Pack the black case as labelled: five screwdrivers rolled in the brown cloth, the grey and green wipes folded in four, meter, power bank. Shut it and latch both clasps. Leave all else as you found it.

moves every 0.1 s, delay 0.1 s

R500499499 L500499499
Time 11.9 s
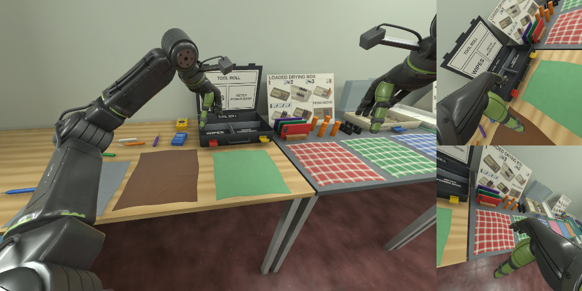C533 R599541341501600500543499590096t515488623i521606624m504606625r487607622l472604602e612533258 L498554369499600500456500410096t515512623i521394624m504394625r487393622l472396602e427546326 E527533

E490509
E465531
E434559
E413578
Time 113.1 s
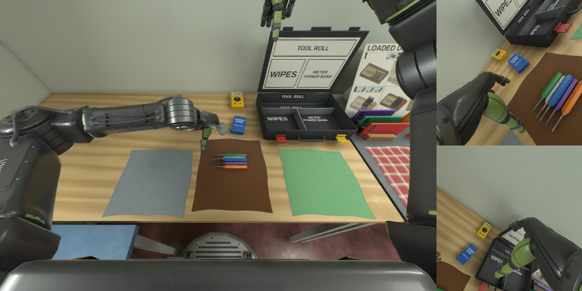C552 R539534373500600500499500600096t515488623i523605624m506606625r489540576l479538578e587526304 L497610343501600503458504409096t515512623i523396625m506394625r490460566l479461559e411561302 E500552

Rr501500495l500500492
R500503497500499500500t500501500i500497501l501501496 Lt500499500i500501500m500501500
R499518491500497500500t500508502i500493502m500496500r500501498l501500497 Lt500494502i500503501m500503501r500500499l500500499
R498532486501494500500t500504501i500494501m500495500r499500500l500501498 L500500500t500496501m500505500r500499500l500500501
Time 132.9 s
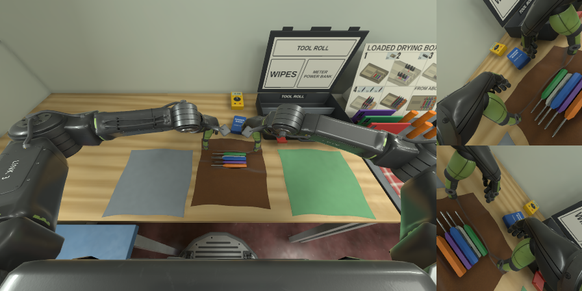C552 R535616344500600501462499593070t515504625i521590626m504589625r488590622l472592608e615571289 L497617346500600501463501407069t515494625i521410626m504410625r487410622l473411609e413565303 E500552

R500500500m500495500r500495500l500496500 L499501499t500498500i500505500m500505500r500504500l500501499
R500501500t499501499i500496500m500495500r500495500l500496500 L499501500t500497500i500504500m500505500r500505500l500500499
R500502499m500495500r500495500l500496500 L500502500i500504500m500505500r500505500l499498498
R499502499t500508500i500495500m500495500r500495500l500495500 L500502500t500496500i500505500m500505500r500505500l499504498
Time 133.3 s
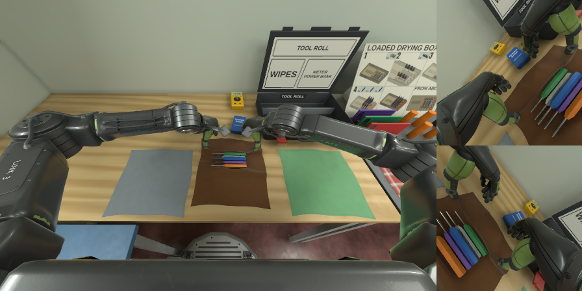C552 R535617345500600501462499593061t515509625i521585626m504583625r488584622l472586609e615571289 L497618346500600501463501407059t515489624i521415626m504416625r487416622l473417611e413565303 E500552

R500502499t500504500i500496500m500495500r500495500 L500503500t500496500i500505500m500505500r500505500
R500503499t500504500i500494500m500495500r500495500l500496500 L499503500t500496500i500505500m500505500r500505500l500503499
R500503499t500504500m500495500r500495500l500496500 L499503500t500496500i500505500m500505500r500505500l500504500
R499503499t500504500i500495500m500496500l500496500 L499502500t500496500i500505500m500505500r500504500
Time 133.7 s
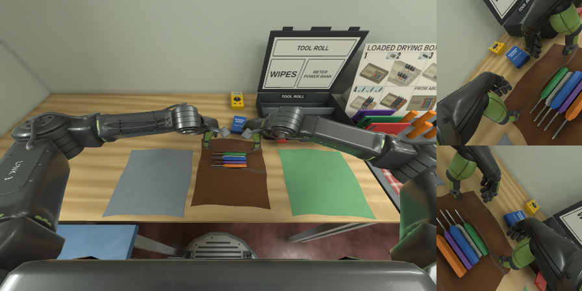C552 R535618344500600501462499593048t515515624i521580626m504577625r488578622l472580609e615572289 L497620346500600501463501407048t515484624i521421626m504422625r487422622l473421609e413566303 E500552

Rt500504500i500496500l500497500 L500501499t500499500i500501500m500501500
Rt500505499i500496499 Lt500489498i500506499m500503499
Rt500501500i500498500 Lt500499500i500502500m500501500
Rt500501500 Lt500490498i500507499m500504499
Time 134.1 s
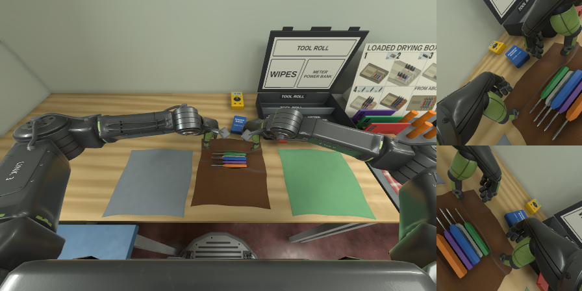C552 R535619344500600501462499593039t515520624i521574626m504573625r488575622l472576609e615572289 L497621347500600501463501407040t515480624i521425625m504426625r487426622l473424609e413567303 E500552

Lt500499500i500501500m500500501
Lt500503500i500499500
Lt500506502
Lt500505501m500499500
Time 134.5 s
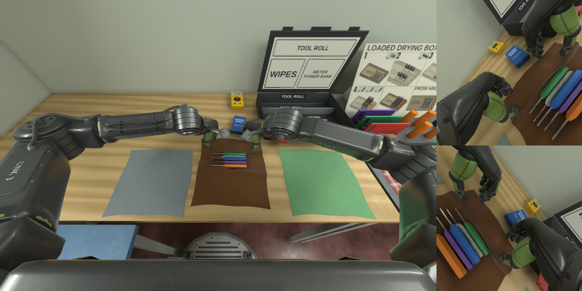C552 R535619344500600501462499593038t515520624i521573626m504573625r488575622l472576609e615572289 L497621346500600501463501407032t515475623i521429625m504427625r487426622l473424609e413567303 E500552

hold
hold
hold
hold
